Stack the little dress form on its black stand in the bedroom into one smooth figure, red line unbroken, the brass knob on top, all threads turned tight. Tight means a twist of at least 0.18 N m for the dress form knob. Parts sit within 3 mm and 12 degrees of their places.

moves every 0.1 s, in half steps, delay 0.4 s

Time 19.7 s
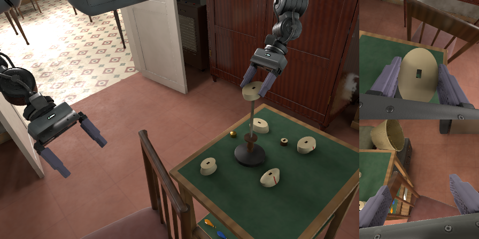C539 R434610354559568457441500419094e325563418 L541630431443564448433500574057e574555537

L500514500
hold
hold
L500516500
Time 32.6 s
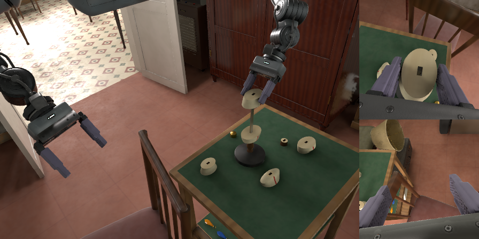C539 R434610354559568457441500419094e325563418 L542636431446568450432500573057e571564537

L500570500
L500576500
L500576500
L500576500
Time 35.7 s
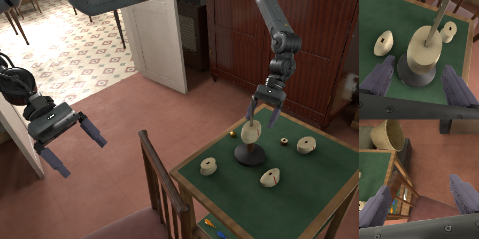C539 R434610354559568457441500419094e325563418 L552670440458572445420500561077e565575538

L478508509507466497500
L477508507508464499500
L476508505510464498500
L475508503510466498500
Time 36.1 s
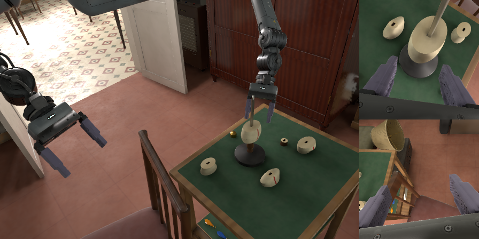C539 R434610354559568457441500419094e325563418 L549671445479577440406500534069e564574548

L475508501508466499500
L476508499508466499500
L475508497511466500500
L475508497511464500500
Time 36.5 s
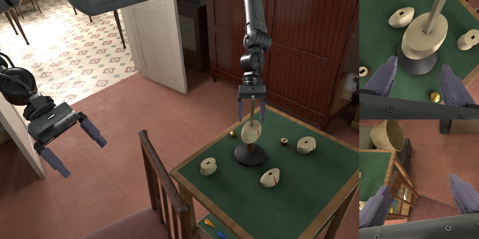C539 R434610354559568457441500419094e325563418 L545673446494581442401499510069e562577550

L475506497509464501500
L476508494509466501500
L477508492510466503500
L475508490508464503500
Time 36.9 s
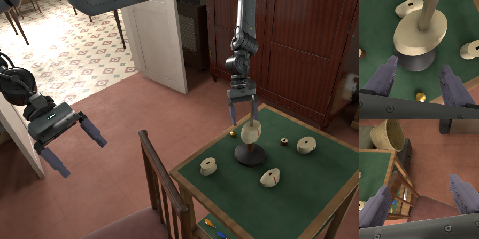C539 R434610354559568457441500419094e325563418 L539675445509585448401500483069e558583548

L476508492508466503500
L475508490508466505500
L478508487508464505500
L480508488508468505500
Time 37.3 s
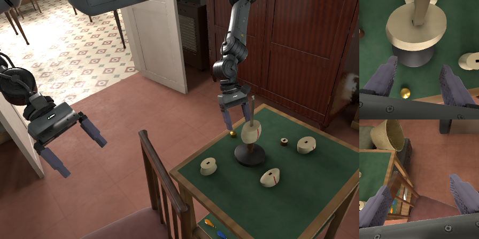C539 R434610354559568456441500419094e325563418 L533677444521589459411500454069e552591544

L487504494505480502500
L496502500
hold
hold
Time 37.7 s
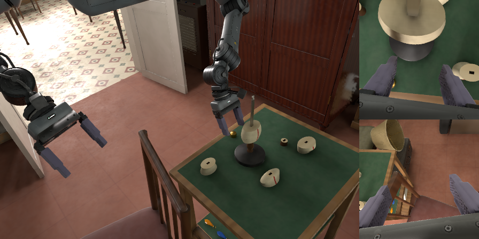C539 R434610354559568456441500419094e325563418 L528678441526592471425500434069e542600538

L491502493501486504500
L480506488505470507500
L473508485507466508500
L475508486507466508500
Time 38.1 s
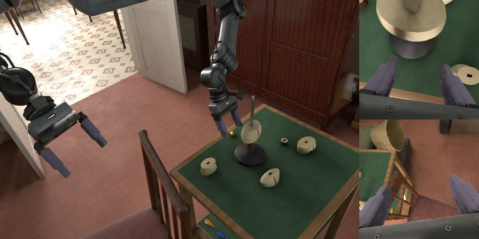C539 R434610354559568457441500419094e325563418 L528678441527592471426500433069e541601537

L479508485505464507500
L478508483505464507500
L476506483503466507500
L476506483504466509500
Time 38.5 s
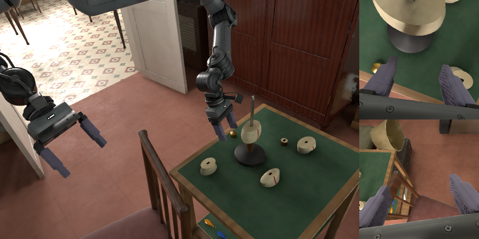C539 R434610354559568456441500419094e325563418 L523680438527595482445500417069e529609532

L478508483504464509500
L478508481501464508500
L478508481501466508500
L478508483501466508500
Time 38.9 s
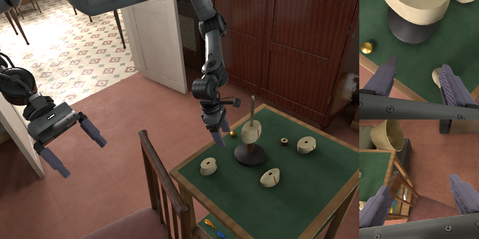C539 R434610354559568457441500419094e325563418 L518682435524597492469500405069e518613526

L478508481499466509500
L478508481499466509500
L478508481499464509500
L477508479499464509500
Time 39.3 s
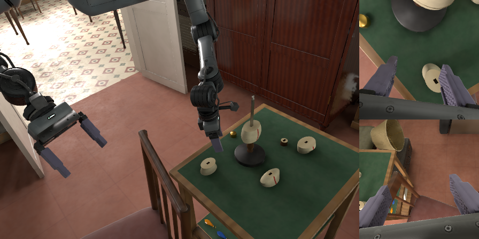C539 R434610354559568456441500419094e325563418 L513684430518598500500500400069e510614519

L478510481497466510500
L478512481497466508500
L480516482497466508500
L482516481495466508500
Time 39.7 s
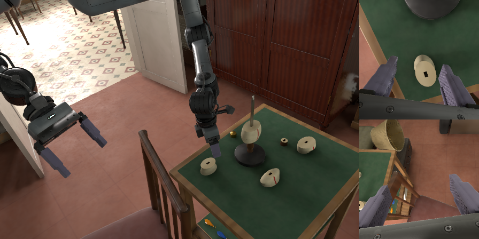C539 R434610354559568456441500419094e325563418 L508685426511599503524500403069e503614513

L486518486495470508500
L493518492496476506500
L496514495497482503500
L500510500499488503500
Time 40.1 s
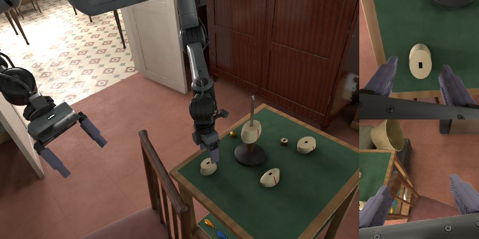C539 R434610354559568456441500419094e325563418 L503689422504600502549500413069e498614509

L503504501498494501500
L501500502500498500500
L500500500
hold
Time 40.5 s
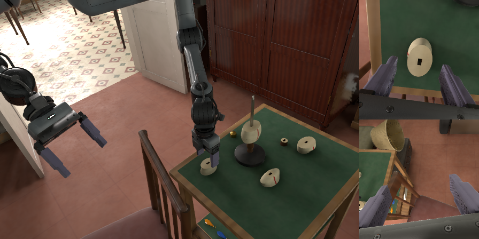C539 R434610354559568457441500419094e325563418 L502692421500600500561500421069e496614508

L500502500
L498514501
L500530500
L499540498
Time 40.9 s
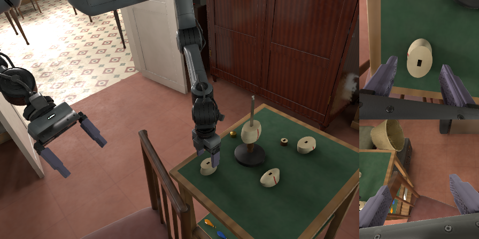C539 R434610354559568457441500419094e325563418 L503692421500600500562500422069e496614508

L500544500
L500536500
L500526500
L500512500
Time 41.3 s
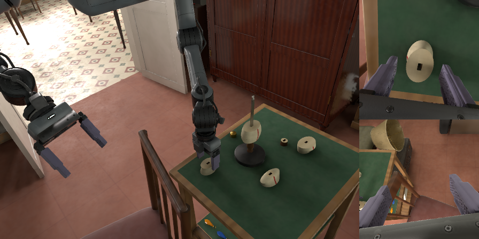C539 R434610354559568457441500419094e325563418 L503698421500600500562500421069e496613506

L500504500
hold
L500500500500500500467
hold
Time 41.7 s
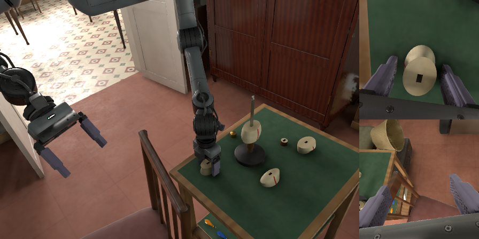C539 R434610354559568457441500419094e325563418 L502704421500600500562500421069e497612503

hold
hold
hold
hold
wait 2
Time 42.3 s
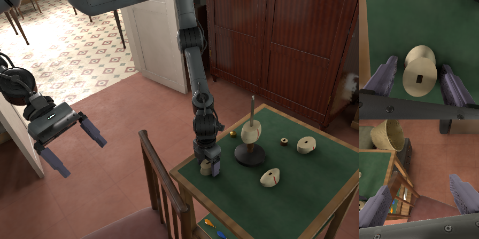C539 R434610354559568457441500419094e325563418 L502704421500600500562500421049e497612503

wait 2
L500498500500532500500
L500498500500564500500
L502496499500582500500e523496498
L502496499500592500500
L497498499500596500500
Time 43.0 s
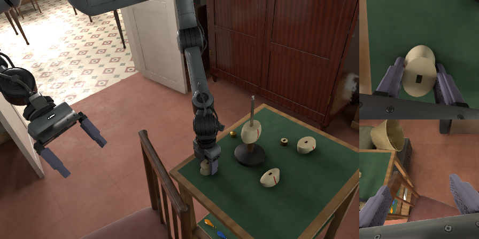C539 R434610354559568457441500419094e325563418 L502704421500600500554500416048e498612503

L500500500500594500500
L502500499501594502500
L502502499501594502500
L499502498501584502500
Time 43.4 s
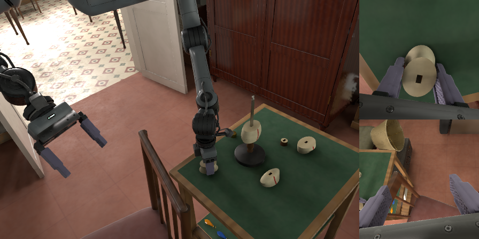C539 R434610354559568457441500419094e325563418 L502703421501600500497500400048e504611502

L500502500501570502500
L500502500500540500500e509494495
L500500500500512500500
hold
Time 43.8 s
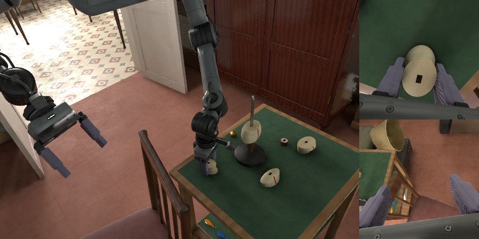C539 R434610354559568457441500419094e325563418 L503704421500600500426500432048e512607496

L500500500
L500500500500500500521
hold
hold
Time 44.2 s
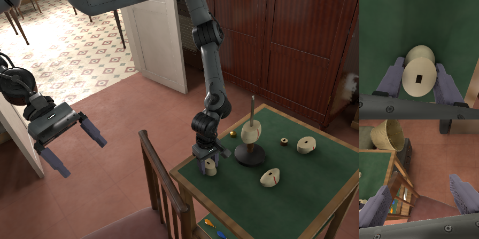C539 R434610354559568457441500419094e325563418 L502704421500600500415500447048e513607495

hold
hold
hold
hold
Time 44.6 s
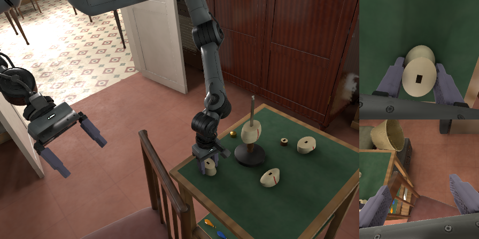C539 R434610354559568457441500419094e325563418 L502704421500600500415500447061e513607495

hold
L497484503
L493466509
L494460513494500496500
L494460513488500492500
L497466508480500486500
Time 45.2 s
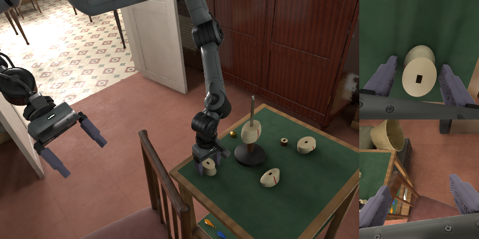C539 R434610354559568457441500419094e325563418 L502703421500600500415500447069e513607496

L499474503472500483500
L497478503469500482500
L495480504469500482500
L495480504469502482500
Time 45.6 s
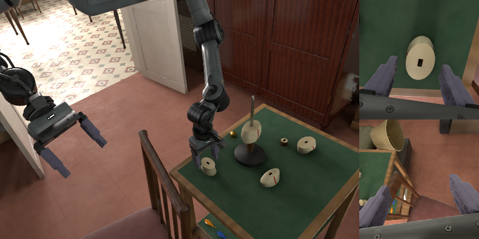C539 R434610354559568457441500419094e325563418 L501695423505600493415501447069e517610507

L496482506469502480500
L497490508469500480500
L498502505469500482500
L502508499473500485500e510480455
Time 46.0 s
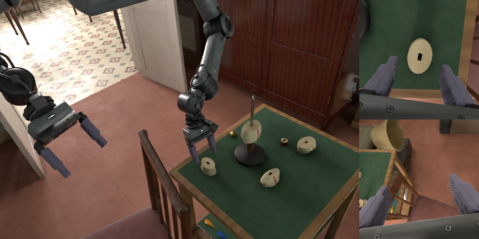C539 R434610354559568457441500419094e325563418 L500689424520593468415500447069e531606514

L506510493478500487500e493490460
L503508492483500489500e488494468
L503504492488500492500
L501502497494500496500
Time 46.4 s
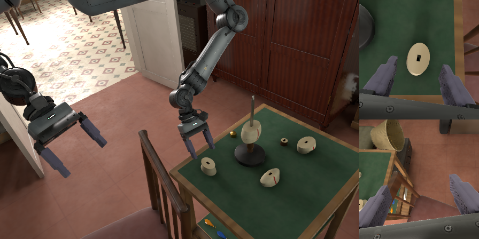C539 R434610354559568457441500419094e325563418 L500688425531581450415500447069e539599507

hold
hold
hold
L504516494
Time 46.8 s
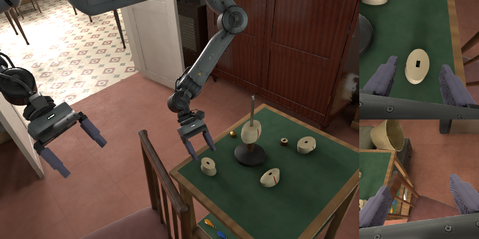C539 R434610354559568457441500419094e325563418 L501690424537572441415500447069e536598501

L508532486
L510542481
L510546481
L509538486
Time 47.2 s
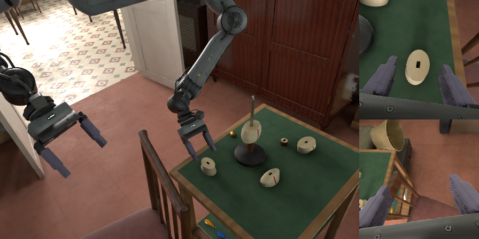C539 R434610354559568457441500419094e325563418 L502692423537572441415500447069e536599501

L506526493
L504512499
hold
hold
